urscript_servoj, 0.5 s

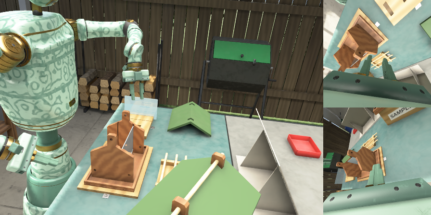R joints 41 113 -101 128 56 28 -150, 266 -406 1055, 74 40 -54, 7 -84 -54, 0. L joints 96 30 -100 109 104 -75 43, 439 41 1118, 17 -28 -95, 85 52 0, 30. Torso joints 465. Base. Camera 672 -1056 1608, -10 90 -43, 99 14 6
servoj([0.7192, 1.9648, -1.7674, 2.2376, 0.9764, 0.4936, -2.6140]) # right
rq_move(255) # right
servoj([1.6756, 0.5218, -1.7452, 1.9014, 1.8193, -1.3088, 0.7580]) # left
rq_move(185) # left
set_torso([0.465])
set_base([0.000, 0.000, 0.0000])

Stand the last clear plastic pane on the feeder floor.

servoj([0.7196, 1.9651, -1.7676, 2.2379, 0.9779, 0.4924, -2.6146]) # right
servoj([1.6968, 0.8699, -1.8383, 2.1250, 1.6668, -1.3244, 1.1040]) # left
